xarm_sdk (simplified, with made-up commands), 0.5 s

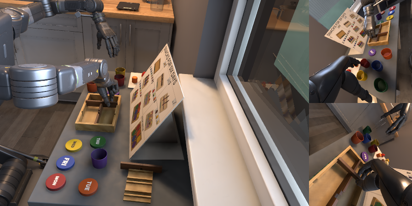R 490 35 44, 23 -10 -97, 0 100 -10, 3, tips 17 40 124, 22 59 124, 4 57 122, -10 40 66, -21 39 60. L 441 348 142, 0 0 -100, -65 76 0, 96, tips 15 12 123, 21 -106 124, 4 -106 125, -13 -107 122, -28 -104 102. Base. Camera 596 -821 641, 8 82 -56, 100 -5 8
right.set_servo_cartesian([490.0, 34.8, 44.4, -174.2, 13.5, -178.9])
right.set_gripper_position(26)
right.move_thumb(16.8, 40.1, 124.1)
right.move_index(22.4, 58.9, 123.6)
right.move_middle(4.1, 57.4, 121.6)
right.move_ring(-10.1, 40.1, 66.0)
right.move_little(-21.4, 39.0, 59.8)
left.set_servo_cartesian([440.9, 348.5, 141.9, -179.9, 0.1, -139.5])
left.set_gripper_position(850)
left.move_thumb(15.0, 12.0, 123.1)
left.move_index(21.1, -105.6, 124.2)
left.move_middle(4.0, -106.2, 125.3)
left.move_ring(-12.5, -106.9, 121.5)
left.move_little(-28.1, -104.4, 102.2)
base.move(0.0, 0.0, 0.0)

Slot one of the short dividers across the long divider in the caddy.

right.set_servo_cartesian([490.0, 35.4, 32.9, -174.2, 13.5, -179.0])
right.set_gripper_position(0)
right.move_thumb(17.4, 54.2, 118.9)
right.move_index(21.6, 53.1, 121.6)
right.move_middle(4.4, 52.7, 119.3)
right.move_ring(-10.2, 40.2, 66.0)
right.move_little(-21.0, 39.1, 60.0)
left.set_servo_cartesian([441.1, 348.7, 141.7, -180.0, 0.1, -139.5])
base.move(-0.1, 0.1, 0.0)
